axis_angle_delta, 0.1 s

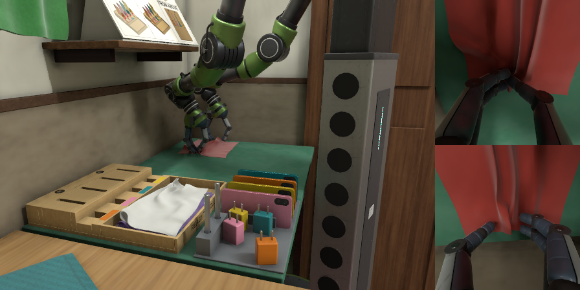R 500 -152 23, 0 0 -100, 94 34 0, 41, tips 0 -30 145, 12 28 146, -12 28 146. L 454 33 18, 0 0 -100, -94 -35 0, 0, tips 0 6 145, 12 -4 147, -12 -5 146. Base. Camera -388 947 350, 61 -75 -25, -78 -63 -1

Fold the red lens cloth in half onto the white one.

right position: 0.0 0.0 0.0; gripper: 4.3; thumb: 0.0 0.0 0.0; index: 0.0 0.0 0.0; middle: 0.0 0.2 0.0
left position: 0.0 0.0 0.0; thumb: 0.0 -2.5 -1.5; index: 0.0 2.2 -1.3; middle: 0.0 2.0 -1.1
base: 0.0 0.0 0.0
